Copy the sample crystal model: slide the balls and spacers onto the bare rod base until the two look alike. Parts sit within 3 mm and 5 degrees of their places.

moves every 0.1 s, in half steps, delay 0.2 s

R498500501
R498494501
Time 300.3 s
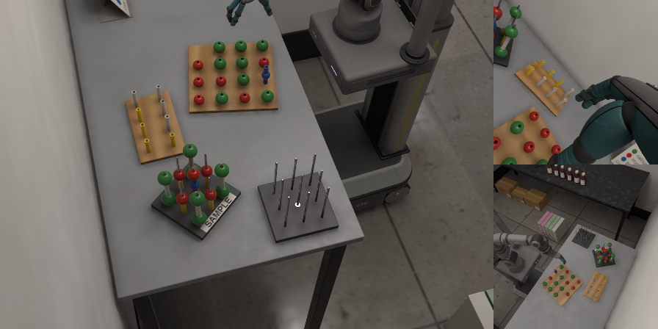C557 R505791547500600500405500468081t513490603i518589604m503590605e589753608

R498480501e500482500
R498462501e500464500
R498448501e500450500
R498450501e500446500
R498460501e500456500
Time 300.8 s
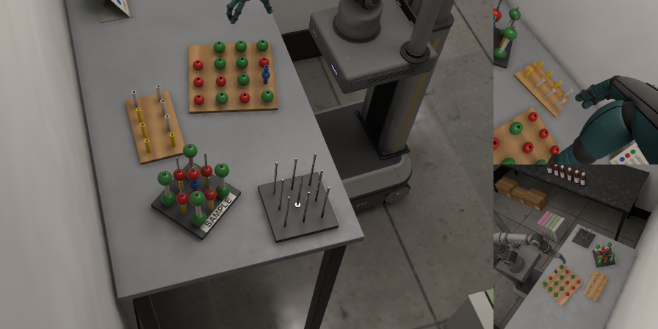C557 R505786547500600500405500468081t513490603i518589604m503590605e589749608

hold
hold
hold
hold
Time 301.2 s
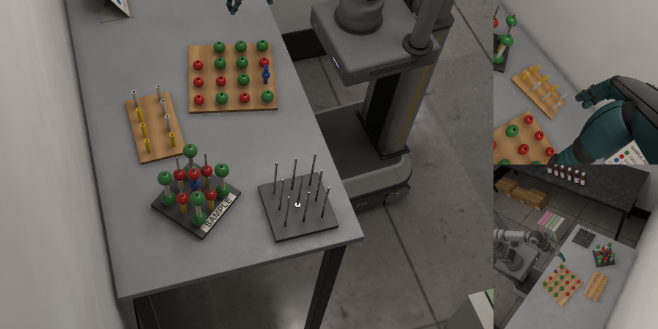C557 R504781547500600500405500468081t513490603i518589604m503590605e589743608

B502505499
B505515497
B510528495
B514541493
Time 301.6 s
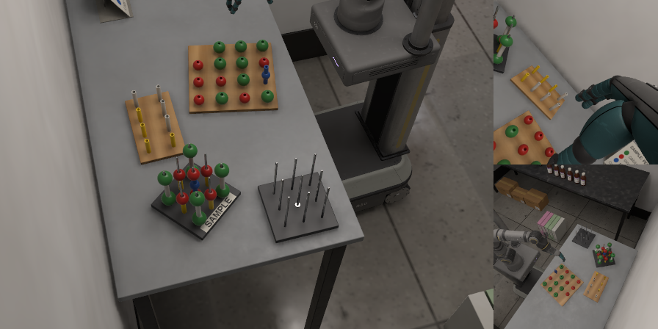C557 R504781544500600500405500469081t513490603i518589604m503590605e589743605

B517551492
B520557491
B521559490
B521559490
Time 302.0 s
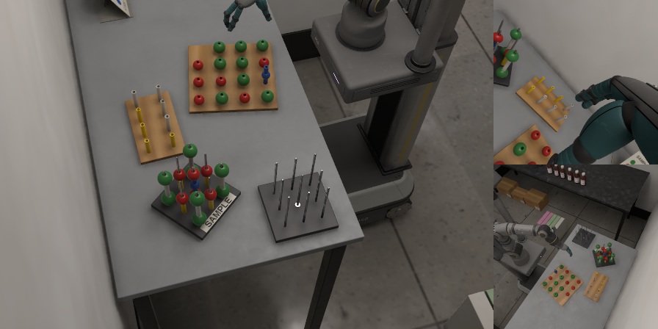C557 R503781526500600500404500470081t513490603i518589604m503590605e588743584

B519555490
B516547492
B512535494
B508522496
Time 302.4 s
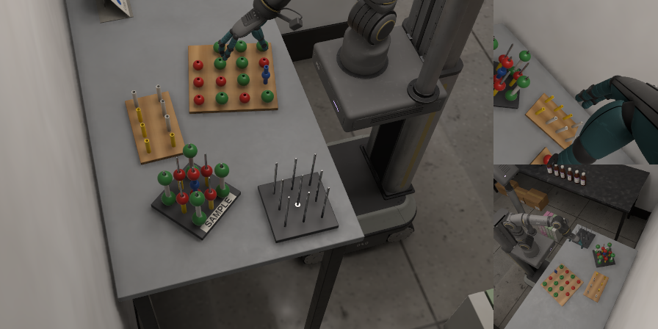C557 R500781502500600500404500473081t513490603i518589604m503590605e587743561

B503510498
hold
R501498504
hold
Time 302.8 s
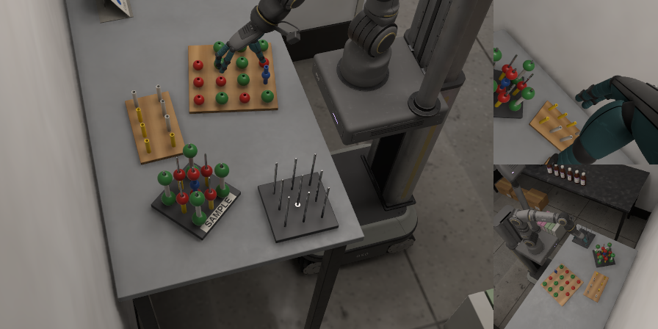C557 R499781499500600500403500474081t513490603i518589604m503590605e587743555

hold
hold
hold
R496504517497498499500t500503501i500497501m500497500
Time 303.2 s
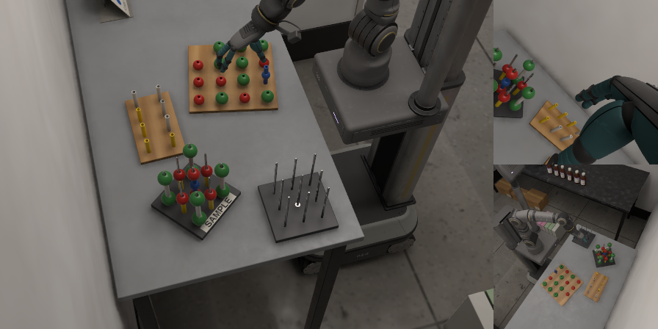C557 R499781499500600500403500474081t513490603i518589604m503590605e587743555

R492512533t500509501i500491501m500491500
R485528560493496498500t500512501i500489501m500488500
R479546579490494497500t500512500i500488500m500488500
R476560597488492496500t500511500i500490500m500488500
R473572607485490495500t500504500i500498500m500498500
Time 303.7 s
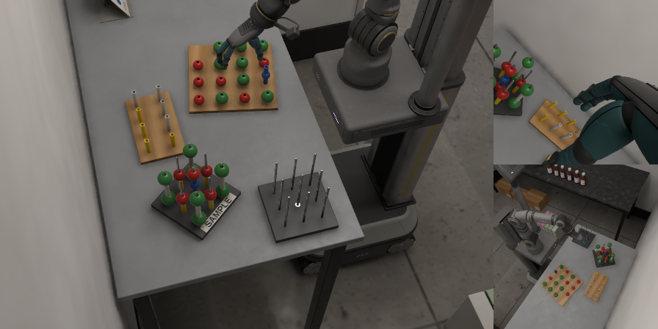C557 R498785507501600497404500472064t513501605i518577606m503578605e590743557

R471576612485490495500t501519498i500488499m500493499
R471580614484488493500t500503500i500497500m500497500
R471580614484488493500t501514498i500491499m500493499
R471582614482488492500t500495500i500502500m500499500
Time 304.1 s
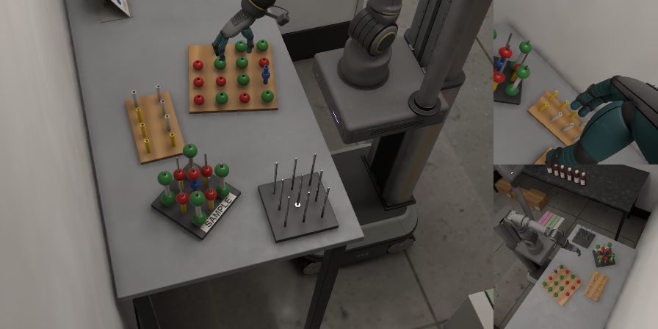C557 R494796523504599489406500467045t513513604i518569605m503572605e590744561

R471584612482488492500
R471584612484488491500
R470582610484488493500i500502500
R470580610483488496500
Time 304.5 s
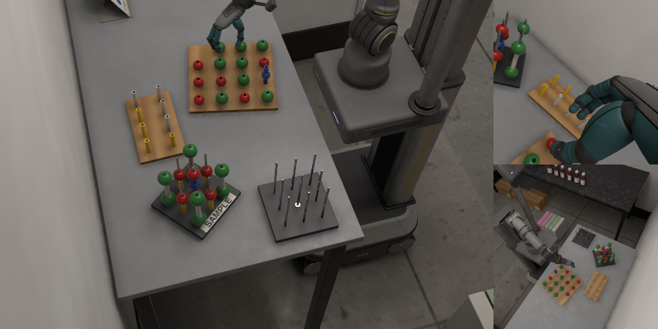C557 R489812544511597478409501459045t513511604i518568605m503569605e580743557

R470582610483486496500
R469584613483488494500
R471586612484488493500
R472586610484488491500
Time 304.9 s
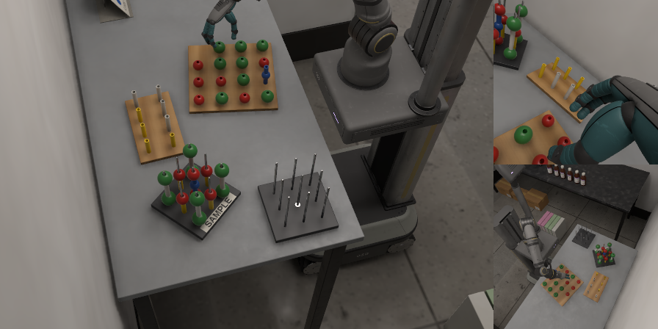C557 R484825563517594470412500452047t513510604i518569605m503569605e556751549

R474586609486488491500
R473586607486490491500
R475580600488492492500
R479572590490492495500e451604583
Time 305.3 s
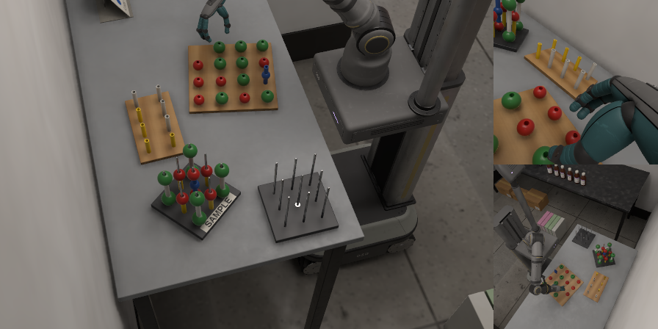C557 R480840581524590463416501446047t513510604i518569605m503569605e535767561

R486556568492494497500
R489540549495496498500
R493522526
hold
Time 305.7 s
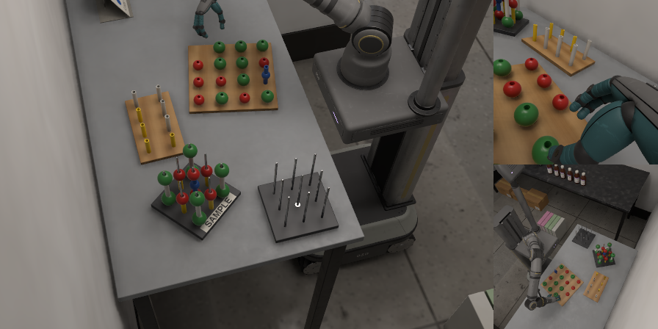C557 R477849593528587459418500442047t513510604i518569605m503569605e529783573

hold
R500500500
hold
hold
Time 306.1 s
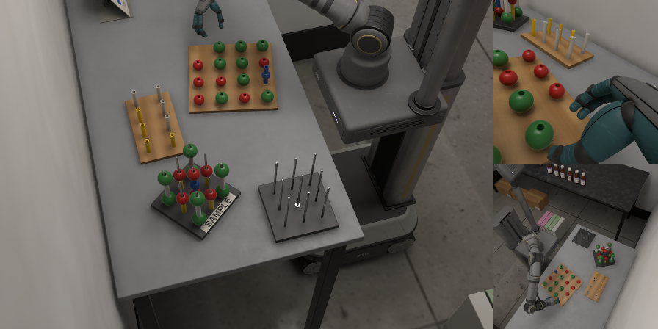C557 R477851596529587459418500442047t513510604i518569605m503569605e529785575

R503506492
R509514484
R516526475
R519534471
R520536473
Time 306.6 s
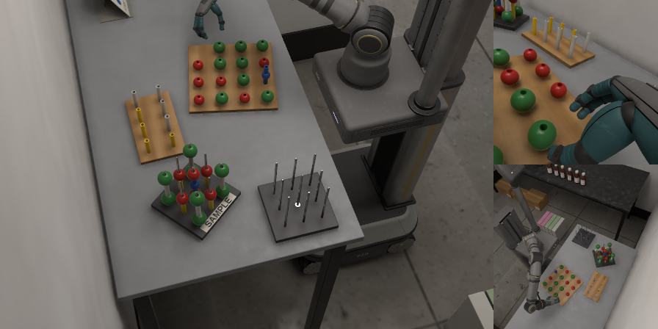C557 R479854593529587459418500442047t513510604i518569605m503569605e528784573

R517534476t500501500i500498500m500498500
R512530482t500505500i500497500m500499500
R508524486t500503500i500498500m500498500
R503516492t500505500i500495500m500496500
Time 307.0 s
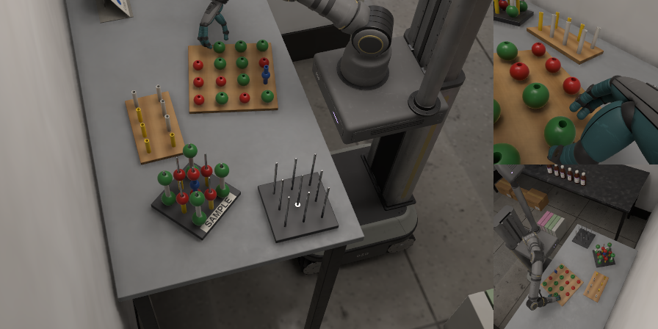C557 R481860589529587459418500442043t513512604i518567605m503568605e528783571

Rt500504500i500495500
Ri500495500m500496500
R500500500t499503500i500495500m500496500
Rt499498500i500495500m500496500
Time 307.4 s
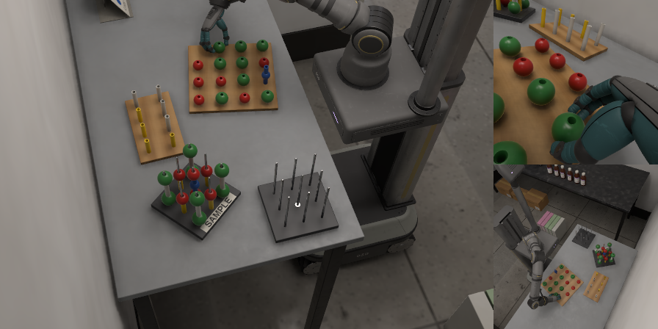C557 R481862589529587459418500442035t513516604i518563605m504564605e528783571

R500498500i500501500m500496500
R500484500m500496500
R501468497i500502500m500496500
R505448481500498500500t500504500i500496500m500500499e510466475
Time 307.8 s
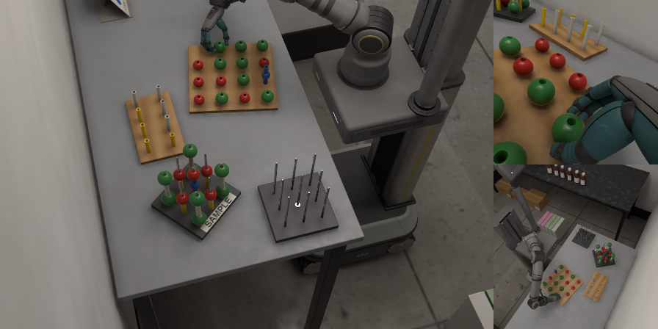C557 R481861589529587459418500442035t512513604i518562605m503560605e528783570

R514436458500496500500t501508499i500493499m500499499
R522434425500492500500t501509499i500493499
R530438400500490500500t501508499i500494499m500498500
R536446383499488498500t500501501i500498501m500497501
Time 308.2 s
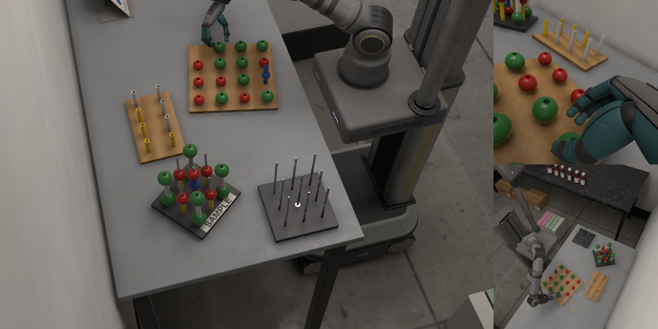C557 R483852583529587460419500441026t513519604i518557605m503559604e530775565

R538450376499488498500t499501501i500498501m500497501e556428429
R539454373499488498500t499501501i500497501m500497501e562434433
R538456371500486500500t499504500i500495500m500495500
R538458371500486500500t500504500i500494500m500495500
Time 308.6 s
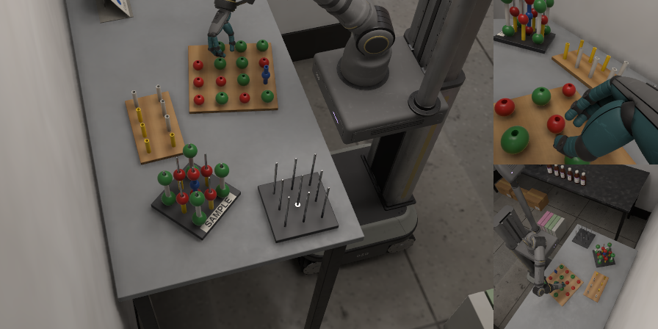C557 R490842560532587462424500435019t513523604i518553606m504555605e540762552

R539458373499486498500t500504500i500494500m500495500
R539460373499486498500t500504500i500494500m500495500
R538462371497486499500t500504500i500494500m500495500
R538464371498486501500t500504500i500495499m500495500
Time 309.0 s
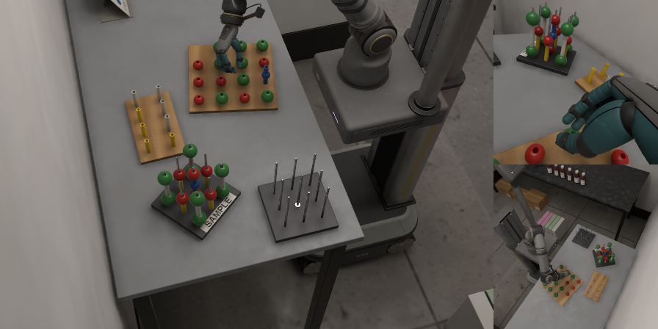C557 R497835538535587465429500429008t513527604i518546606m504549605e553753546

R540466371498484501500t500504500i500496499m500495500
R540466371500486500500t500504500m500495500
R540468371499486498500t500505500
R540470371499486498500t500505500
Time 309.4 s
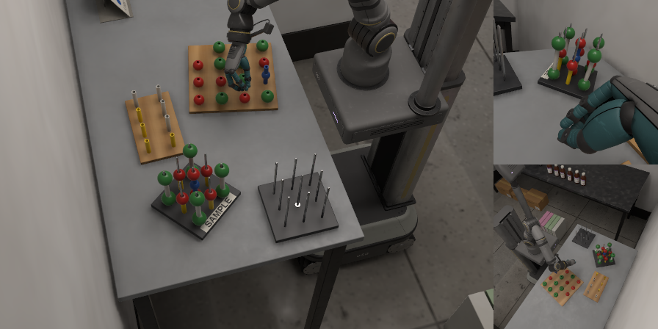C557 R503830519538587468435500424000t513531604i518542605m504544606e564747545

R538472371498486501500
R537472370498486501500t500505498i499496499m500498499
R539474369498488501500t500505498
R539478369500488500500
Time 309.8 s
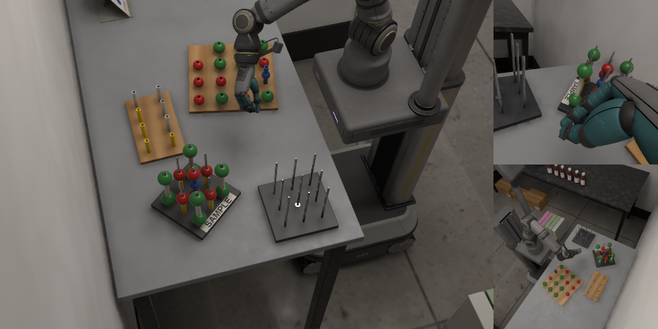C557 R509825496540587471442500419000t513534605i518543606m504542605e570746544

R540480371500488500500t501504499
R537484380500490500500i500497499e502508461
R533488393497492499500
R525492415498494501500
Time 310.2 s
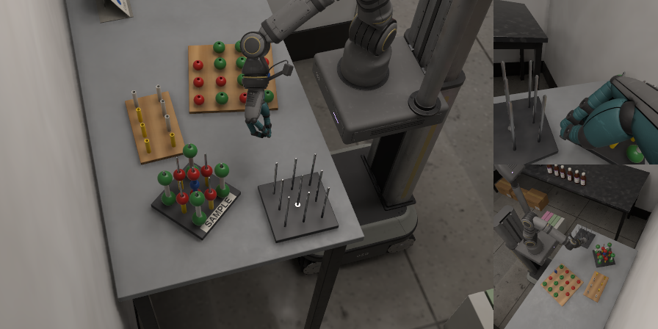C557 R516822474543587475448501415000t512534605i517542605m503541605e570746540

R517496440498496501500
R508498467
hold
hold
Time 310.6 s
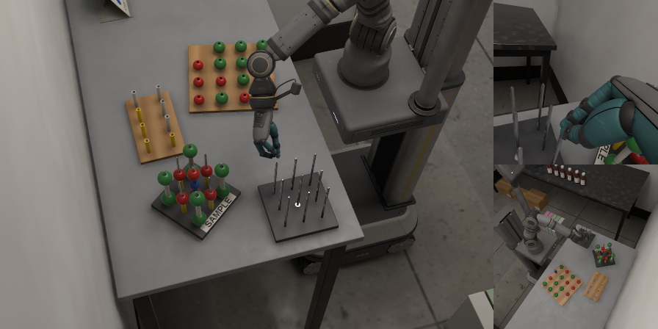C557 R520821462543587475450500413000t512534605i518542605m503541605e570748535

hold
Rt501504499
hold
Ri500498499
Rt500503498
R499498503
R497498503
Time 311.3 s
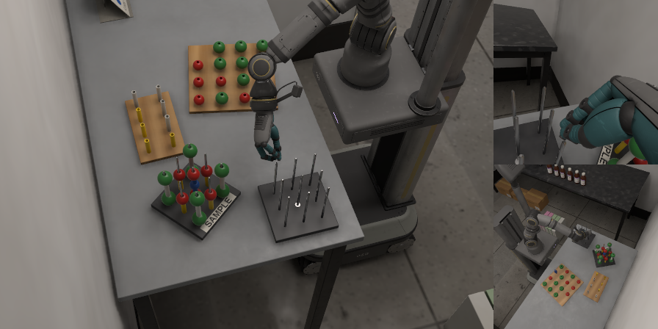C557 R520821462543587475450500413000t512533604i518540605m503541605e570748535

Rt501505499
Rt501505499
hold
hold
R498500516t501504499i500501500
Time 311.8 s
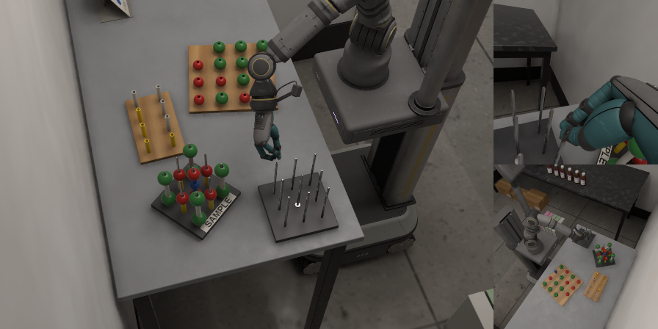C557 R520821462543587475450500413000t512533604i518540605m503541605e570748535

R494500534t500497500i501508502m500507501
R490510564500498500500t500484501i502521503m500520502
R487524587500496500500t500476500i502527502m500522501
R483538605500488500500i500522500m500521500
R481546617499480498500t501487499i499515498m500513499
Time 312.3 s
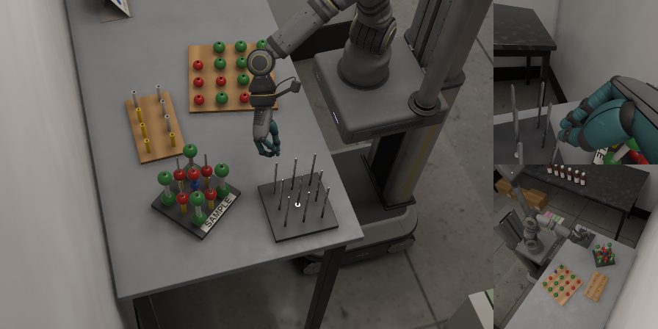C557 R519822468543587475450500413013t512526605i519549607m503552606e570747538

R481552623501472497500i499508498
R482554625502466499500t501498500
R480554624500464500500t501500500i500501499
R480554624500462500500t500501500
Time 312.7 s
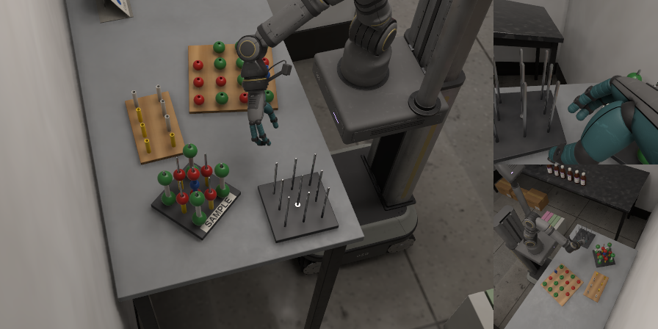C557 R516830488546587480461500408047t512509604i518569606m503569605e565748538

R480554624499462498500e430540484
R480554626502462499500e427544490
R482554625502464499500e428548496
R482550625502466499500e429548506
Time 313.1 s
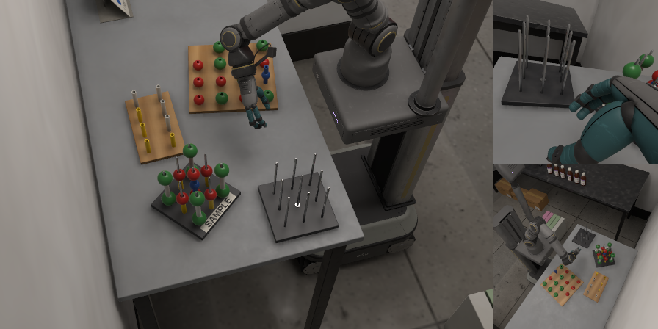C557 R513839509549587490482499402047t513509604i518569605m503569605e553755536

R483546616502470499500
R485538605500474500500
R489528582500480500500
R491518559500486500500
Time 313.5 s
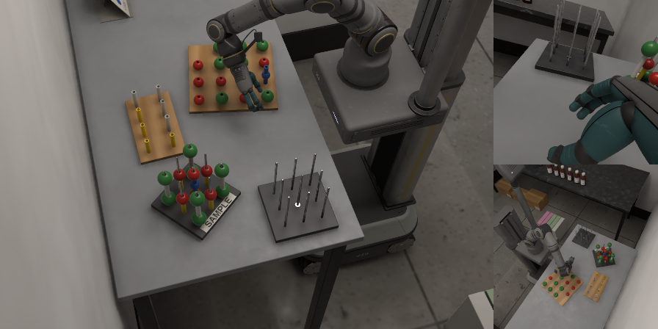C557 R510848532550587501503500400047t513509604i518569605m503569605e542762538

R494510534
hold
hold
hold
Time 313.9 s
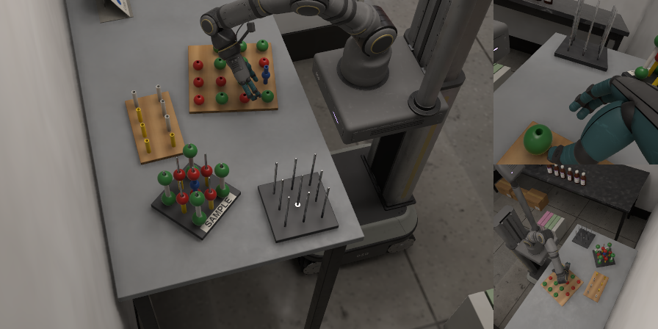C557 R509851540550587504509499400047t513509604i518569605m503569605e538765540

hold
hold
hold
R502500499
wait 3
R509506501
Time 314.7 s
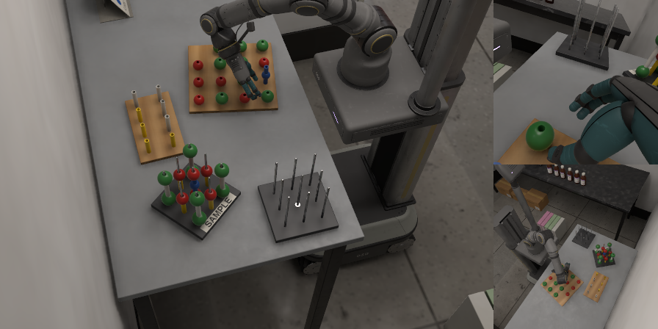C557 R509851540550587504509500400047t513509604i518569605m503569605e538765540

R518516502
R527526502
R531534503
R529538504
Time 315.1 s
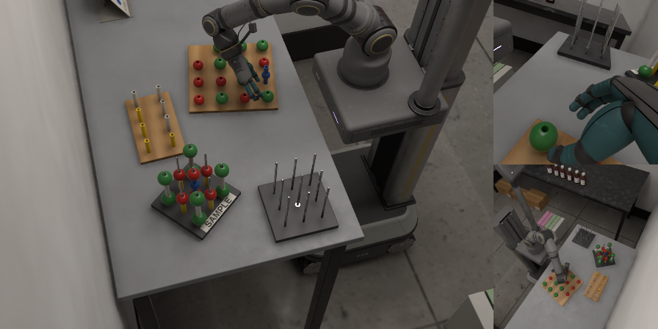C557 R512854540550587504509500400047t513509604i518569605m503569605e539765540

R525538503
R519532504t500505500i499497500m500498500
R513524501t500502500i500498500
R507514502t500505500i500495500m500495500
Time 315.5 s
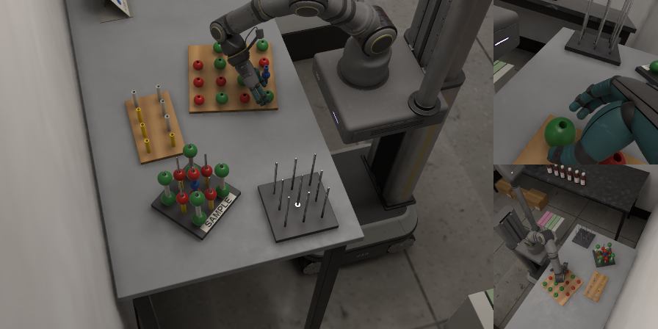C557 R516860541550587504509500400046t513510605i518569605m503569605e538766540

R503508501t500504500i500495500m500495500
Rt500504500i500495500m500495500e499504492
Rt500504500i500495500m500495500
Rt500504500i500495500m500495500
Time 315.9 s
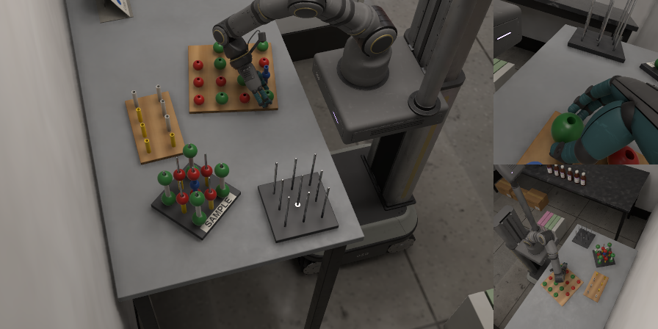C557 R517862541550587504509500400036t513515605i518563605m503564605e537767540

Rt500499500i500499500m500495500
Rt500504499i500498499m500499499
Rt500509498i500495499m500498499
R500492500t501513498i499493499m500497499
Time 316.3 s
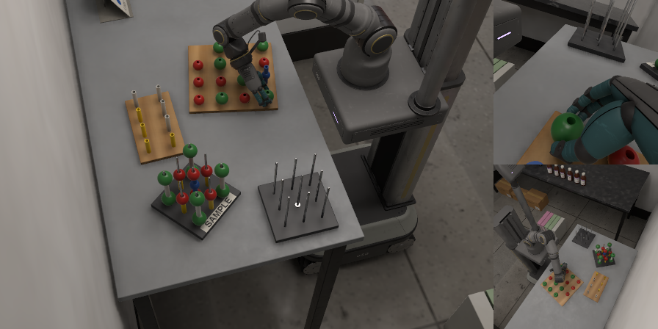C557 R517862541550587504509500400034t513515605i518561605m503561606e537767539

R500476500
R502454493t501512498i499492499m500495499
R500436478i500491498
R502422454500502500500
